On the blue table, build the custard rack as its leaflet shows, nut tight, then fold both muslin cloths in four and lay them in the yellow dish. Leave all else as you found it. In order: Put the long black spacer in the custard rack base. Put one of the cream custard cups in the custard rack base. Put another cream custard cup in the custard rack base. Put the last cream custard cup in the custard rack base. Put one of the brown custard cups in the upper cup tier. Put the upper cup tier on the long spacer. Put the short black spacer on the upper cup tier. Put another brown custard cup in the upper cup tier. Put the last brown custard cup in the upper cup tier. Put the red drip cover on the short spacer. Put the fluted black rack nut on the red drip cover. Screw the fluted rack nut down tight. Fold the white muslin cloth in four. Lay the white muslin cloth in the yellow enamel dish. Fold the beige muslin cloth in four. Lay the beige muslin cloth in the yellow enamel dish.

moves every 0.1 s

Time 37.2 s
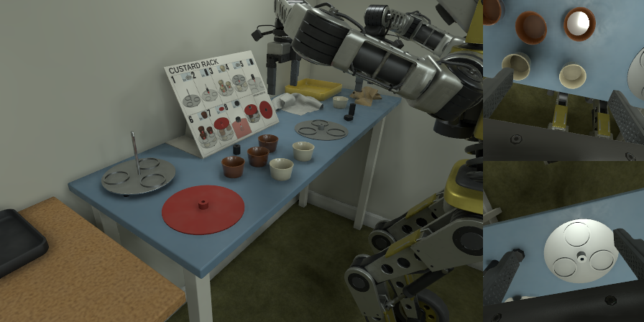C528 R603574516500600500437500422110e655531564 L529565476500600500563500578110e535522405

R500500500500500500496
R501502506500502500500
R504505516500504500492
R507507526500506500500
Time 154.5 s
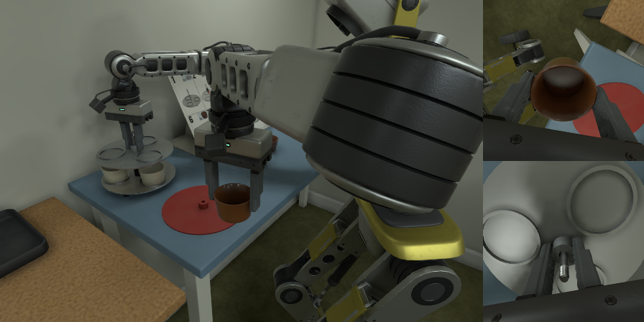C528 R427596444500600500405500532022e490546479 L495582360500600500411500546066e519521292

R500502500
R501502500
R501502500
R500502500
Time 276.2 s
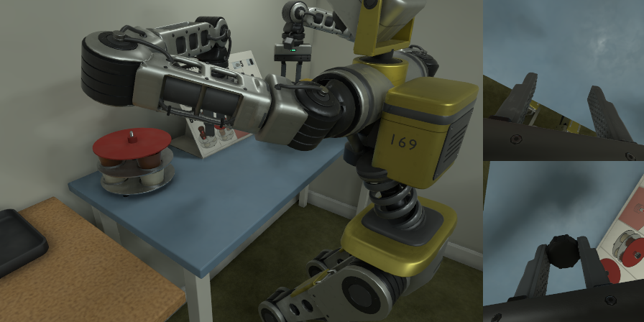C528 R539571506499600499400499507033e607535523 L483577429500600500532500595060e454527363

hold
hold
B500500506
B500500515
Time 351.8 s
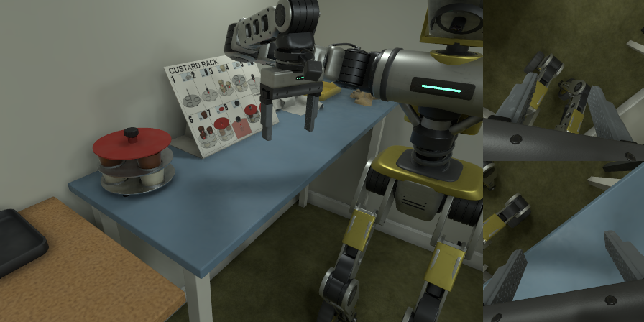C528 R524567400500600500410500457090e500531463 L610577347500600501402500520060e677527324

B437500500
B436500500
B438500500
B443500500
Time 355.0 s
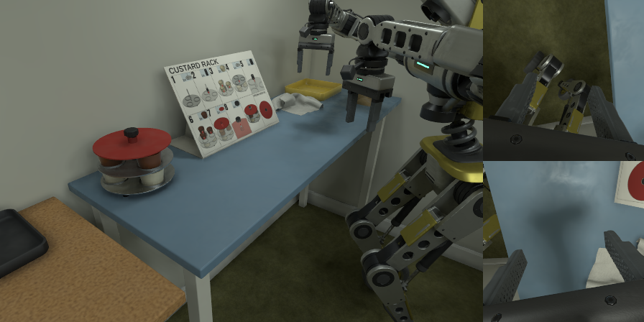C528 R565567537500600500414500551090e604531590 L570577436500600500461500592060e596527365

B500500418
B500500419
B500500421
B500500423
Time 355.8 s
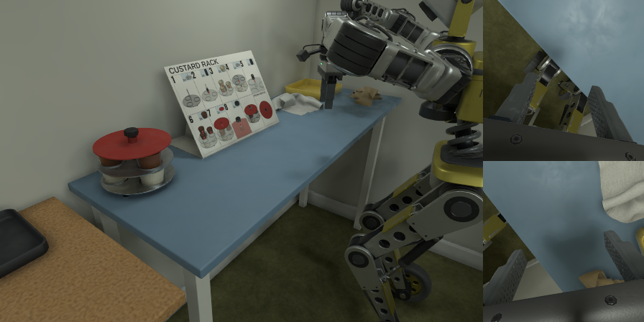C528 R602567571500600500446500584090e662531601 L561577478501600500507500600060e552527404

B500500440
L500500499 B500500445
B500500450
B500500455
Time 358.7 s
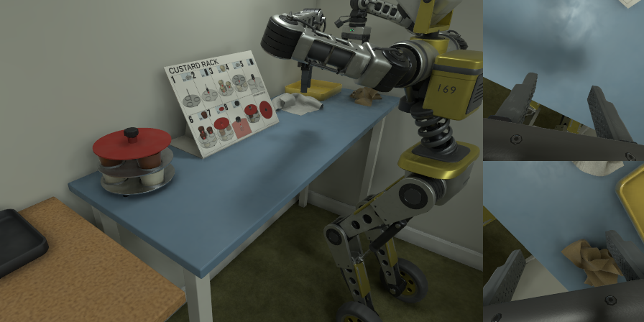C528 R616566595500600500451500587093e685531607 L554577518500600500535500594060e523527453

R489500499500483500500
R489500499500483500500
R489499500500483500500e490495499
R489499500500483500500e491492498
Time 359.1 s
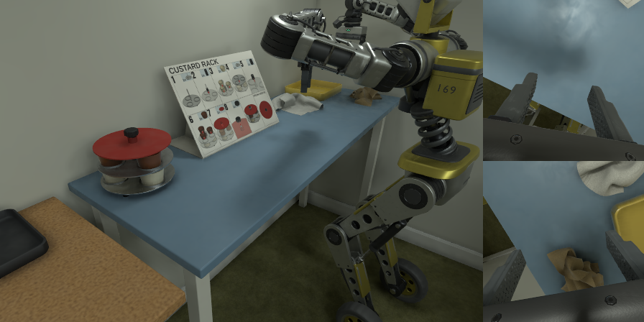C528 R611566595500600500430500571093e680531607 L554577518500600500535500594060e523527453

R489499499500483500504e490496499
R489500499500483500500
R489500499500483500505
R489499499500483500500e492497499
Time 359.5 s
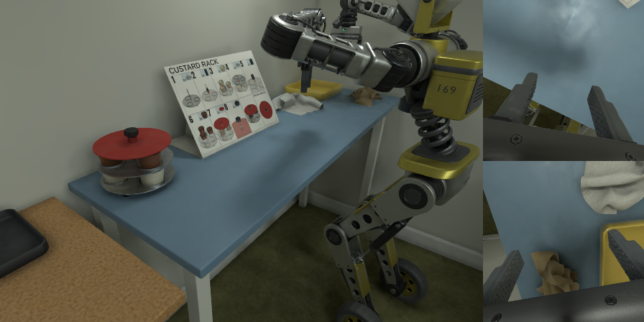C528 R606566594500600500414500550098e675530607 L554577518500600500535500594060e523527453

R489499499500483501500e492491497
R489499500500483500500e491492497
R489499500500483500500
R489500499500483500503
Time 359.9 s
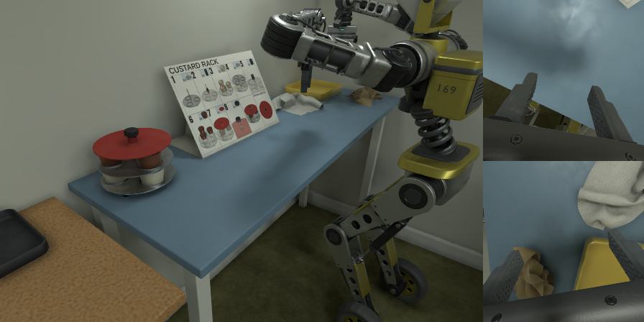C528 R601565594500600500403500526101e671527606 L554577518500600500535500594060e523527453

R489500499500483500504
R489499499500483500500
R489499499500483501500
R489499500500483501500
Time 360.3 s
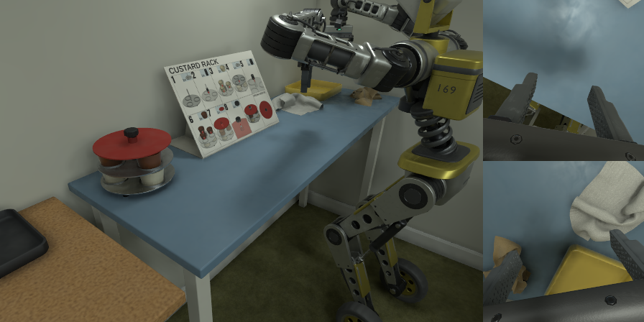C528 R597565594500600500400500499102e666528605 L554577518500600500535500594060e523527453

R489499500500483500500
R489500499500483500503
R489500499500483500500e490495496
R489499500500483500500e491494496
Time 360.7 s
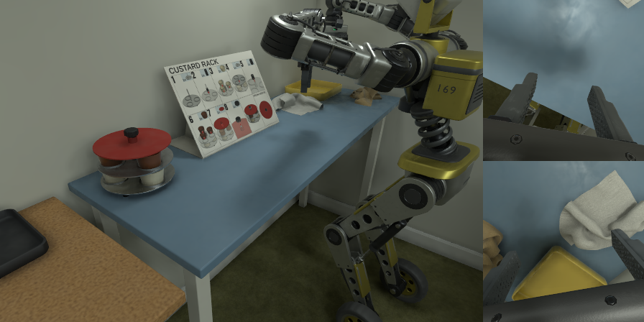C528 R592565594500600500404500473105e661528604 L554577518500600500535500594060e523527453

R489499499500483500500
R489500499500483500500
R489499499500483500503
R489499499500483500500
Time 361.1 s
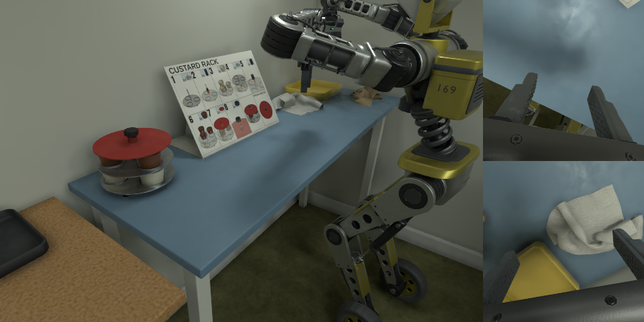C528 R587564593500600500414500449108e656527603 L554577518500600500535500594060e523527453

R489499499500483500500
R490499500500484500500
R492500500500487501500
R494500499500490501500
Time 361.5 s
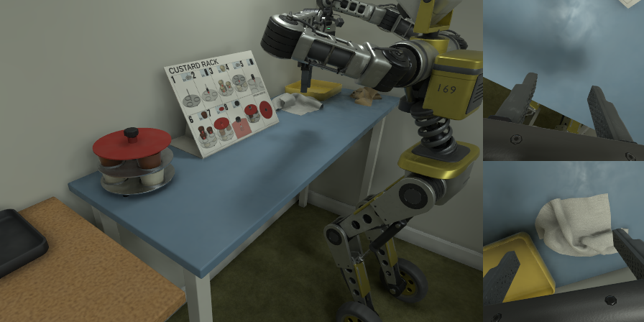C528 R583564593500600500426500432108e652528601 L554577518500600500535500594060e523527453

R496500500500493500500
R498500500
R499500500
hold
hold
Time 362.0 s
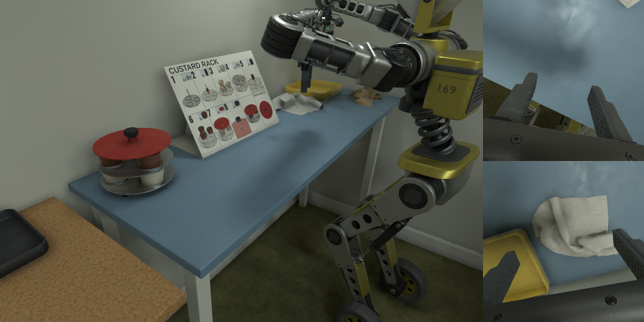C528 R582564593500600499431500428108e651528601 L554577518500600500535500594060e523527453

R501503504501504500500 L501502506500499500500
R503507509501509500493 L503504514500498500497
R505510514500514500500 L505505520500497500500
R506512516499517500489 L506506523500496500500
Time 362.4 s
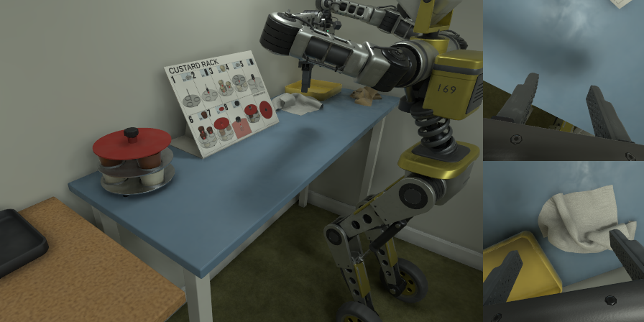C528 R583567598500600500420500440096e653529602 L556578524500600500532500595057e523526459

R506512516500517500500 L506507525500495500500
R506512516500517500494 L506507525500495500500
R506513516500517500500 L506506525500496500500
R506513517500517500495 L505506525500496500496
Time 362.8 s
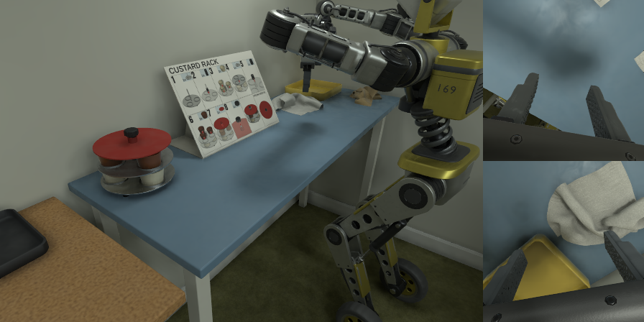C528 R586572604500600500409500460090e656532604 L558581534500600500526500597057e524525471

R506512517501518500500 L505507524501496500500
R506512516501518500494 L506507524501496500500e506497523
R506512516500517500500 L506508524500495500500
R506513517500517501494 L505508525500495500496
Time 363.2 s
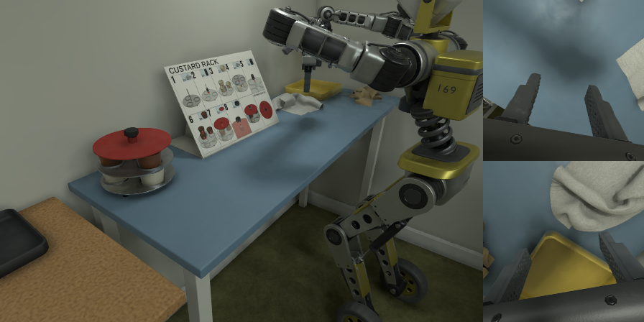C528 R589578611500600500401500486079e659535605 L561584545501600500519500598053e526524482

R505513516500517501500 L504510524500496500500
R505512515500517500496 L503511523501498501497
R504511513500517500500e504501501 L503513522501498500500
R504511510500517500500 L502514522500498500497
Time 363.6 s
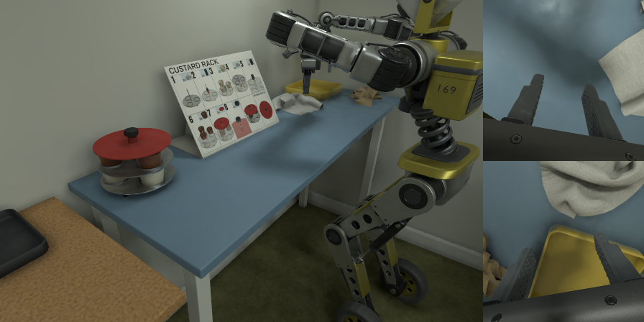C528 R591584618500600500401500516069e662537606 L563590557500600500514500599043e529526492

R502508506501517500500 L502515522500498500500
R502508504500518500496 L502515521501499500497
R501507502500517500500 L501515521501499500500
R501507502500517500500 L501515521500498500500
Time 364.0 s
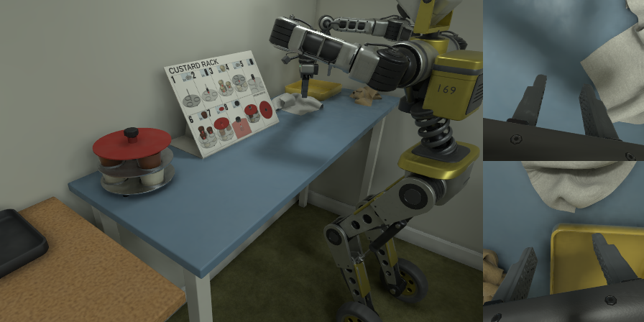C528 R592587620500600501409500541065e663538607 L564597566500600500512500599040e533530500

R500507502500517500500 L501516521
R501507502500517500496 L501516520500499500495
R501507501500515500500 L501514519501498500500
R500506501500513500500 L501512516
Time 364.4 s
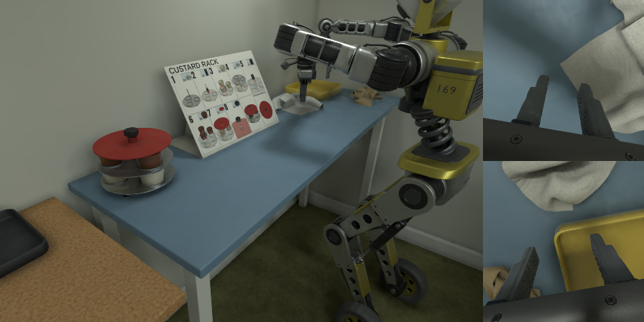C528 R592590621500600500420500560061e663539607 L564603574501600500509500600035e537535508

R500504501500510500500 L501508512
R500503500500507500500 L501506508
L500503504
R500500500500501500500
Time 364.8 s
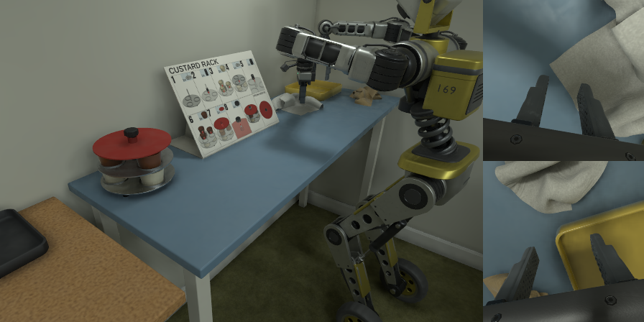C528 R592592621500600500428500569061e663540607 L564606578501600500509500600035e539537511

hold
hold
L500504501500499501500
L500508501
L500512501500498500500
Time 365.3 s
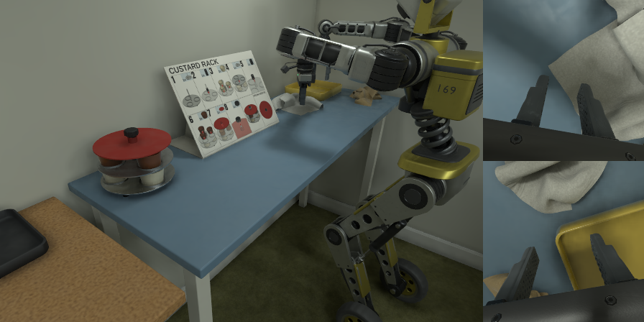C528 R592592621500600500428500569061e663540607 L564608578500600500508500600035e539538512

L498514502
L498514501499498500500
L499512501
L500509501500499500500
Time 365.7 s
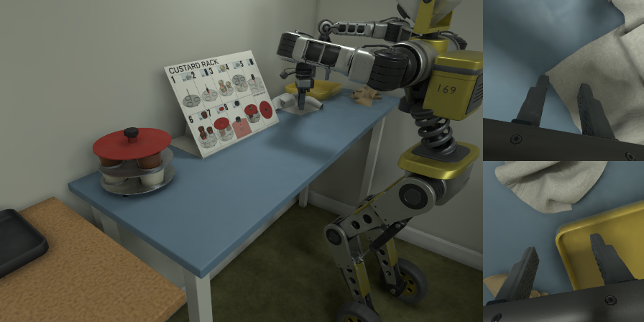C528 R592591621500600500428500569061e663540607 L564614579500600499505501600035e540541513

L500506501
hold
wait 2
L500501500
hold
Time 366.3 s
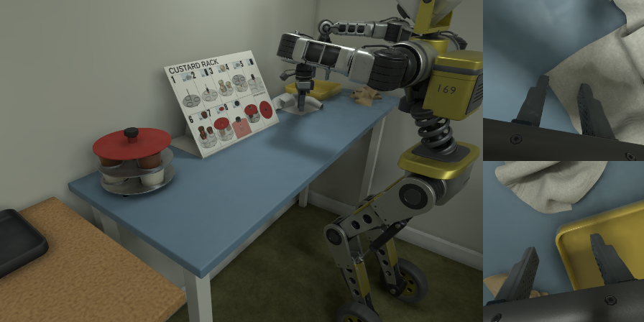C528 R592591621500600500428500569061e663540607 L564615579500600500505500600035e540542513

L499503500
L500504500
L500505499
L500504499
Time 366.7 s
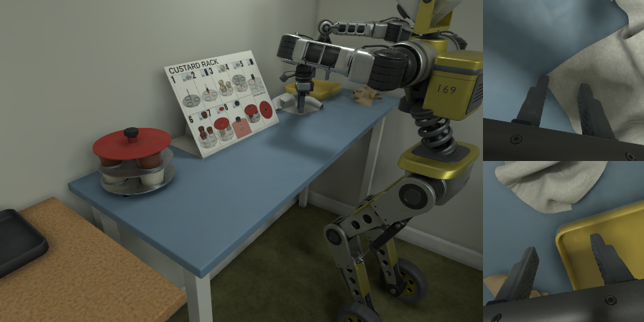C528 R592592621500600500428500569061e663540607 L564616579500600500505500600035e540543513

L500504500
L500505500e501499501
L500505500
L500504500
